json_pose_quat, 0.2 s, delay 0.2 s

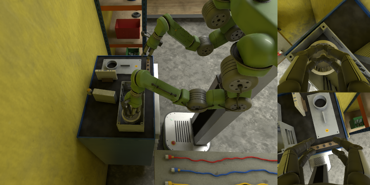R 426 -195 183, 40 -9 -91, -21 -98 0, 47, tips 18 -31 146, 18 32 146, -18 31 146, -18 -32 146. L 513 211 109, 28 26 -93, 73 -69 3, 0, tips 18 5 147, 18 -8 147, -18 -6 144, -18 5 144. Base. Camera 412 613 926, 5 -55 -83, -100 -5 -3
{"right": {"position": [0.426, -0.195, 0.183], "rotation": [0.024, 0.972, -0.101, 0.209], "gripper": 0.047, "thumb": [0.018, -0.031, 0.146], "index": [0.018, 0.032, 0.146], "middle": [-0.018, 0.031, 0.146], "ring": [-0.018, -0.032, 0.146]}, "left": {"position": [0.513, 0.211, 0.109], "rotation": [0.063, -0.900, -0.390, -0.183], "gripper": 0.000, "thumb": [0.018, 0.005, 0.147], "index": [0.018, -0.008, 0.147], "middle": [-0.018, -0.006, 0.144], "ring": [-0.018, 0.005, 0.144]}, "base": [0.000, 0.000, 0.000]}

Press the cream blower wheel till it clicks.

{"right": {"position": [0.430, -0.194, 0.182], "rotation": [0.025, 0.973, -0.101, 0.208], "ring": [-0.018, -0.031, 0.146]}, "left": {"position": [0.511, 0.211, 0.095], "rotation": [0.072, -0.902, -0.389, -0.173], "gripper": 0.001, "thumb": [0.018, 0.011, 0.146], "index": [0.018, -0.011, 0.146], "middle": [-0.018, -0.011, 0.146], "ring": [-0.018, 0.011, 0.146]}, "base": [0.000, 0.000, -0.001]}
